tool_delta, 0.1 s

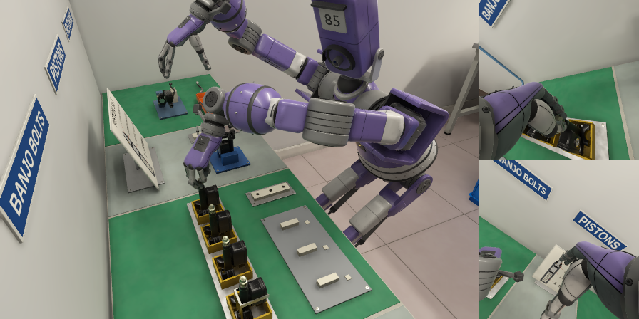R -159 309 844, 0 100 0, -94 0 -35, 96, tips 15 -12 123, 21 106 124, 4 106 125, -13 107 122. L -131 554 656, 1 100 0, 53 -1 85, 4, tips 15 -37 124, 24 -55 126, 6 -58 125, -10 -40 61. Base. Camera 1491, -2 59 80, 100 4 0

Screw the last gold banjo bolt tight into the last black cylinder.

R500500500 L499500501500500561496t502485495i498507497m500505498r500500498 B500500500
